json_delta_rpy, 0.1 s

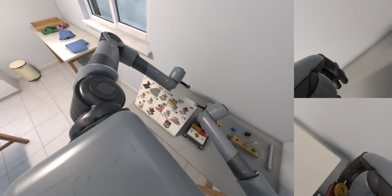R 584 37 928, -1 0 -100, 99 12 -1, 18, tips 13 30 123, 25 66 124, 6 64 123, -13 41 62. L 575 321 976, -7 18 -98, -94 -34 0, 35, tips 16 -21 124, 26 -72 125, 6 -73 125, -13 -40 67. Base. Head 50 55. Camera 95 55 1535, 37 44 -82, 77 -64 0

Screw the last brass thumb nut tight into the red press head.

{"right": {"position": {"x": 0.2, "y": -0.8, "z": -0.1}, "rotation": {"roll": -0.2, "pitch": -0.1, "yaw": 1.3}, "grip": 0.06, "thumb": {"thumb_x": -0.6, "thumb_y": -9.3, "thumb_z": 2.1}, "index": {"index_x": 0.0, "index_y": 4.6, "index_z": 1.0}, "middle": {"middle_x": 0.0, "middle_y": 3.0, "middle_z": 0.1}}}
